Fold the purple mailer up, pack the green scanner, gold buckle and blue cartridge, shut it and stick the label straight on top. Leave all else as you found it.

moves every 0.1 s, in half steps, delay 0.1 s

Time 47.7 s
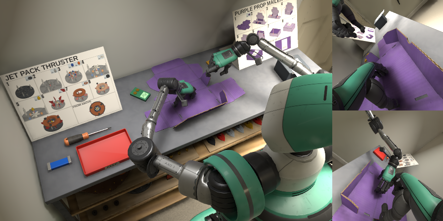C552 R554725472481598505408484463033t515513608i516580609m506544574r490540566l478539560e655702442 L522753461492599512418501443079t515500624i521406625m504406625r488406622l472404607e483706363

R494518502516516472500 L500440492t500501500m500499500
R498508500510510484500 L502466494
hold
R500502500
hold
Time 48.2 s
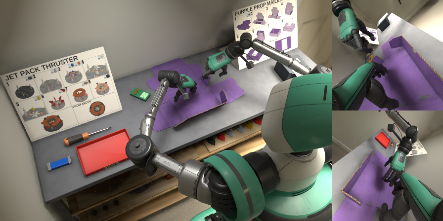C552 R554727473495599514405499470033t515513608i516580609m506544574r490540566l478539560e653699443 L522744460492599511418500442080t515501624i521406625m504406625r488406622l472404607e482703363

hold
hold
R502500496
R502500494
R502500494
hold
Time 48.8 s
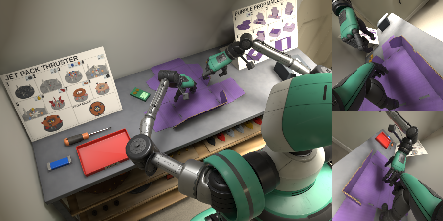C552 R554727472495599514405499470033t515513608i516580609m506544574r490540566l478539560e653699443 L522745460492599511418500442080t515501624i521406625m504406625r488406622l472404607e482703363

hold
hold
R542514518496492502500 L500514500
R584528537494486506500 L500530500
R604534543494484508500 L502544500
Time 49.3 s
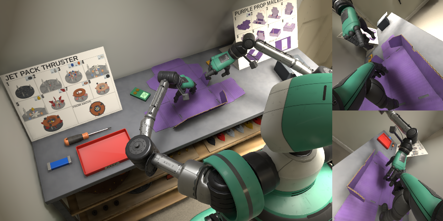C552 R563730475492599511406496465033t515513608i516580609m506544574r490540566l478539560e659701441 L522748460492599511418500442080t515501624i521406625m504406625r488406622l472404607e482705363

R602534543494484506500 L502550500
R592538541494484506500e540506484 L500544500e504510500
R580546535494486506500e528506488 L500532500
R554558522496490502500e516514490 L498520498i500499500
R526568512e504520494 Lt500499500
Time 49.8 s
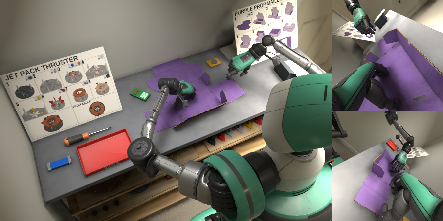C552 R585742484485599505412489454033t515513608i516580609m506544574r490540566l478539560e669704437 L522755460492599512418501442080t514501624i520407625m504406625r488406622l472404607e483707363

R504570506e496522494 L496520500
R496568502e494522494 Li501498500
R496556502500500500500e494518496 Li501498501
R498544502 Lt501499501
R498524502 Li501498500
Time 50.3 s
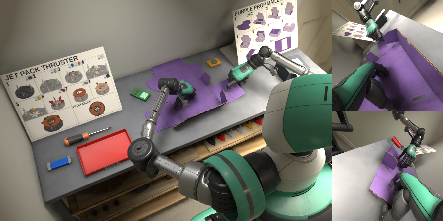C552 R586758484485599504412489453033t515513608i516580609m506544574r490540566l478539560e668709436 L522755460493599512418501442080t515501624i521407626m504406625r488406622l472404607e483707363

hold
Rt500500501i500500501 Lt501499500
hold
Li502497500
R498506504
R496508504
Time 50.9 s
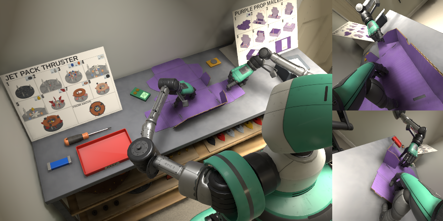C552 R586758484485599505412489453033t515514609i516579610m506544574r490540566l478539560e668710435 L522755460492599512418501442080t515501624i521406626m504406625r488406622l472404607e483707363

R486508498t500500501 Lt501499500i501497499
R476506492
R480496492i499501500 Lt502499500
R488482498
R492470500 Li501497500
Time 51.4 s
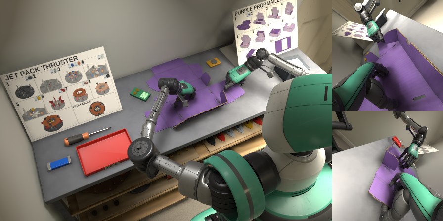C552 R583757483485599505412489453033t515514609i515580610m506544574r490540566l478539560e667710436 L522755460492599512419500442080t515501624i521406625m504406625r488406622l472404607e483707363

R490466498 Li501497500
R484464494t500500499i500499500 Lt501499501
R476462490
R468466486
R470474488
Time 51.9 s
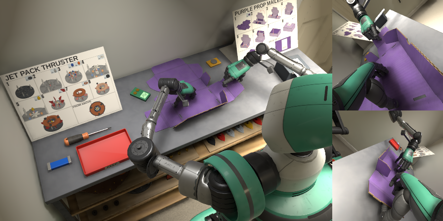C552 R578747480485599505412489453033t515513609i515580610m506544574r490540566l478539560e666707437 L522755460492599512418500442080t515501625i521406625m504406625r488406622l472404607e483707363

R508494508498500504500t500501500
R548518530494498508500e520500492
R556554532492498512500e518512488 L498520498498500500500i501497500
R534576522492498514500
R496552500492498516500 Li501498500
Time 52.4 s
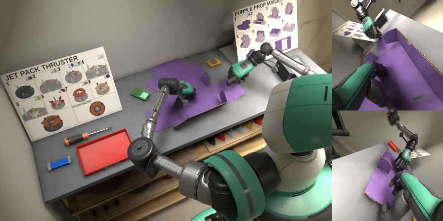C552 R585755484477597500414479453032t515514609i515579610m506544574r490540566l478539560e668710435 L522755460492599512419500442080t515501625i521405626m504406625r488406622l472404607e483707363

R464508484490498520500
R458470480490498520500 Lt501499500
R464448482490498518500
R468436484492498516500
R468432486492498512500 Li500499500
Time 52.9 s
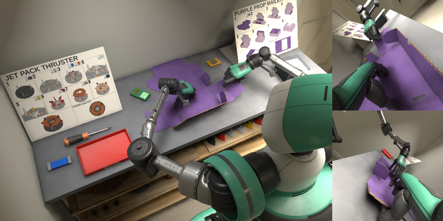C552 R576747479460591491420461454033t515514609i515579610m506544574r490540566l478539560e666713435 L522755460492599512419500442080t515501625i521405626m504406625r488406622l472404607e483707363

R462436482494498508500e494486510 Lt502499500
R454442478496500506500e490484512 Lt502499499
R446452476 Li500499499
R440460472 Lt502499500
R434476468 L500520500
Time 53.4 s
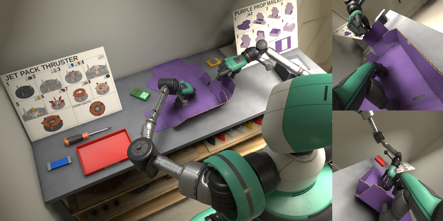C552 R563732472457589488422456455033t516514609i515579610m506544574r490540566l478539560e662710438 L522755460492599512418500442081t515501624i521404625m504406625r488406622l472404607e483707363

R436480470500500502500
R466452484
R496424502500502498500 Li501500501
R504452510508508486500e504460512 Lt502498501
R498498508514516472500 L498514498
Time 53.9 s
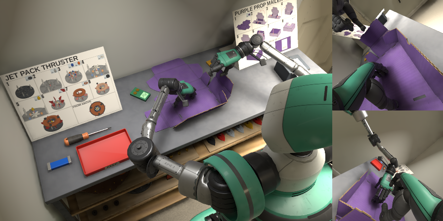C552 R555720469460591492420461456032t515514609i515579610m506544574r490540566l478539560e658705440 L522755460492599512418501442081t515502624i521405625m504406625r488406622l472404607e483707363

R492522508516520466500 L498492498
R490524508518520466500 L498464498t503498501
R490522504518520464500 L500438500t501500500i500501500
R492520502518518468500 L502434498t499501500
R496512502512512480500 L500458498
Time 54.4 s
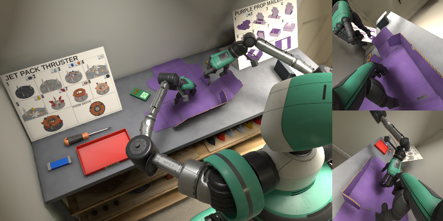C552 R554726471491599511405495468032t515514609i515579610m506544574r490540566l478539560e655698443 L522745460492599511419500442079t517500625i521406625m504406625r488406622l472404607e482703363

hold
Lt499500500
hold
hold
R500500498t501498503i500503504m500500504
Rt502492511i502512512m499505523
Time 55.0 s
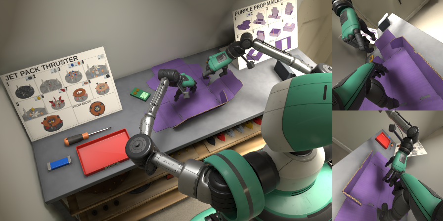C552 R554727472495599513405499470033t515514609i515580610m506544574r490540566l478539560e654697443 L522743460492599511419500442080t515501625i521406625m504406625r488406622l472404607e482703363

Rt501483514i504520514m499528544
Rt498478509i505519508m500551542
Rt500484504i506508503m501553524
Rt500491500i505504500m501532505
Rt499497499i503502499m501516500
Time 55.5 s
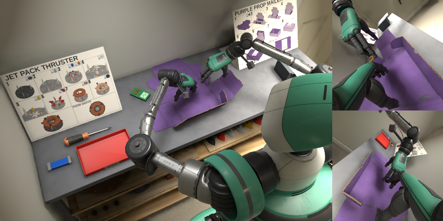C552 R554727472495599513405499470096t516489623i522604625m506597626r490540566l478539560e654697443 L522743460492599511419500442080t515501625i521406625m504406625r488406622l472404607e482703363

Rt499499500
hold
hold
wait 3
Lt500501500i499499500m500502500
Lt500503500i498496500m500516496r500509499l500502501
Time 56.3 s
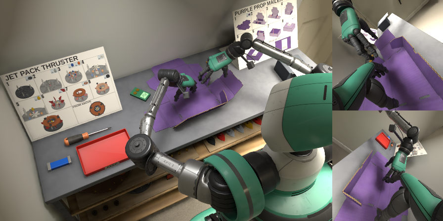C552 R554727472495599513405499470096t515488623i523601626m506607625r490540566l478539560e654697443 L522743460492599511419500442080t515501625i521406625m504406625r488406622l472404607e482703363

Lt500507499i496492499m500536482r500535489l502523504
Lt500509499i495491499m502544460r502550466l506549491
Lt500508498i496493498m502530457r503539451l507552463
Li498497499m502512471r502517462l504528452
Lr501503483l500506466
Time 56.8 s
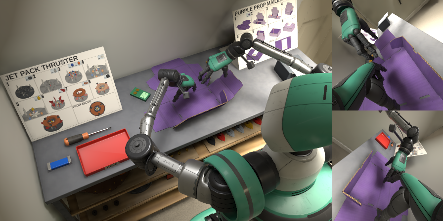C552 R554727472495599513405499470096t515488623i523601626m506606625r490540566l478539560e654697443 L522743460492599511419500442072t515512623i515395624m506455581r490459579l479462583e482703363

Lm500501496
Lt500501500r500500498l500499497
Lr500499496l501499498
hold
Lr500500498
